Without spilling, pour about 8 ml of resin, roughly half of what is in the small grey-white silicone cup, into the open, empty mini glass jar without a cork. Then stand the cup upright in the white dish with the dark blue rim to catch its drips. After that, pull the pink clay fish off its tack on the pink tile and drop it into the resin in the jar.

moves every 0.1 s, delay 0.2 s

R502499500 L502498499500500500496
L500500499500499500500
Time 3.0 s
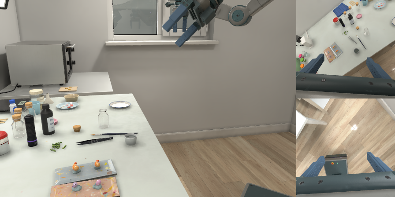C515 R545502628500600500557500582110e615481580 L511502433432573498539539583110e556427351

L497504500501498500486
L492513501503496499500
L488522501505493498473
R501498500 L482533502507490496500
L476542504509488495489
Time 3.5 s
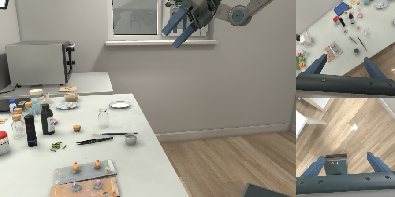C515 R545502628500600500557500582110e615481580 L509504433433574497537538585086e564440349

L471549506511486495500
L468554507512484494493
L467556507512483494500
L467556507512483494497
L468555506511483494500
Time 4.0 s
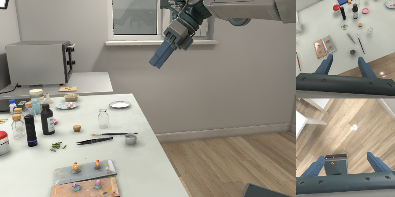C515 R545502628500600500557500582110e614481580 L498524435440580495522522595065e581478360

L469554505511484495500
L472548505510485495500
L475541504509487496500
L481531503507490497500
L487521502505493498500
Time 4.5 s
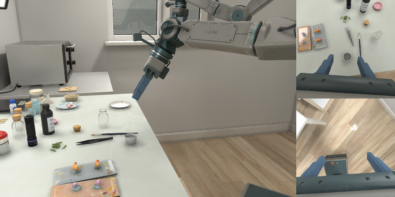C515 R545502628500600500557500582110e614481580 L484547438449586495500506600062e583498381

L493512501503496499500
hold
hold
hold
hold
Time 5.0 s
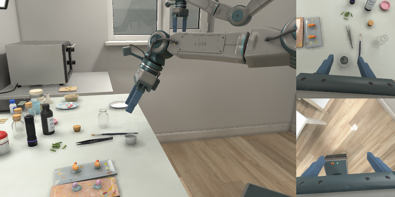C515 R545502628500600500557500582110e614481580 L479555438452588496492500600062e581502389

hold
L501497500
L502496499
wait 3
R502499500
hold
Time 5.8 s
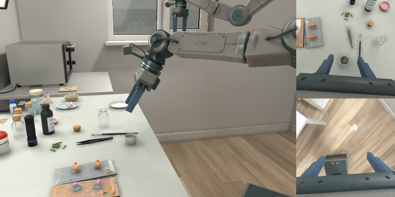C515 R545502628500600500557500582110e614481580 L480555438452587496492500600062e581501388

R502501500 L501501501
R502508500e499508501 L501507501e499510503
R502517500e499517501 L501516501e499519503
R502526500e500525501 L501525500e499527503
R501530501e500527500 L501529500e500529503
R501530501e500527500 L501529500e500529504
R501525500e499525501 L501525500e499527502
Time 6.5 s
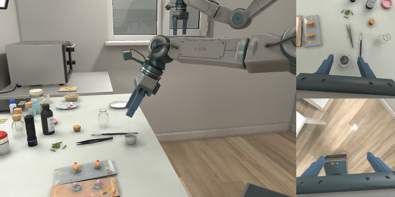C515 R545507628500600500557500582110e615486580 L480560438452587496492500600062e581506389

R502516500e498520501 L502516500e498522500
hold
hold
L501498500
hold
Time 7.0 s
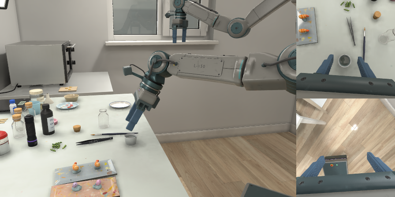C515 R545517628500600500557500582110e615496580 L480570438452587496492500600062e581516389

hold
hold
L501503500
L501508500
L501515500
L500520500
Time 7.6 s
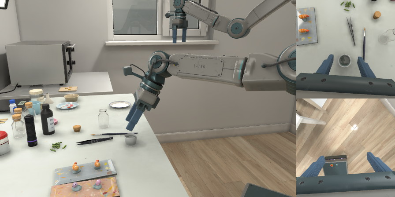C515 R545517628500600500557500582110e615496580 L480570438452587496492500600062e581517389

L501523499
L501524500
L501520499
L501516500
L501509500
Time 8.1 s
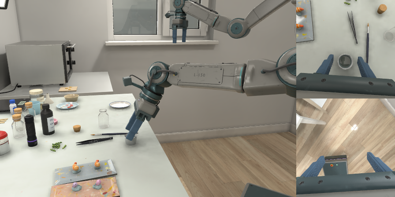C515 R545517628500600500557500582110e615496580 L479579438452587496492500600062e582519392

hold
hold
L501498500500500500497
L501498500500500500496
hold
hold
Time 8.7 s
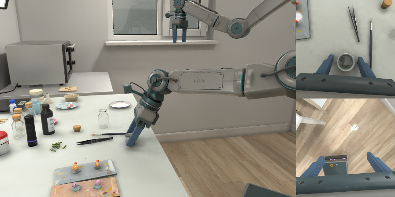C515 R545517628500600500557500582110e615496580 L479583438452588496492500600062e583520394

L501498500500500500497
hold
L501498500500500500497
hold
L501499500500500500497
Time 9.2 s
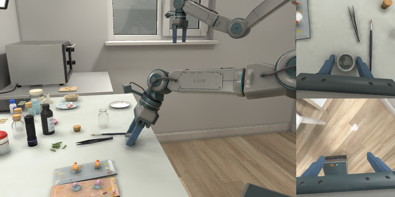C515 R545517628500600500557500582110e615496580 L479583438452588496492500600052e583520394

hold
L501499500500500500497
hold
L501498500500500501497
hold
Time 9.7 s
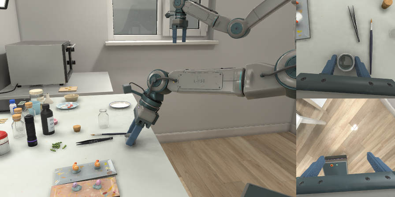C515 R545517628500600500557500582110e615496580 L479583438452588496492500600046e583520394

L502498500500500500497
hold
L501498500500500500497
hold
hold
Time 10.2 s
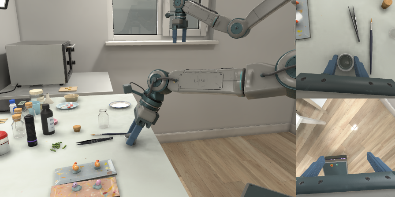C515 R545517628500600500557500582110e615496580 L479583438452588496492500600040e583520394

hold
hold
hold
hold
hold
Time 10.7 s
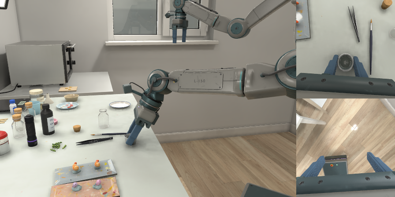C515 R545517628500600500557500582110e615496580 L479583438452587496492500600038e583520394

hold
hold
hold
hold
hold
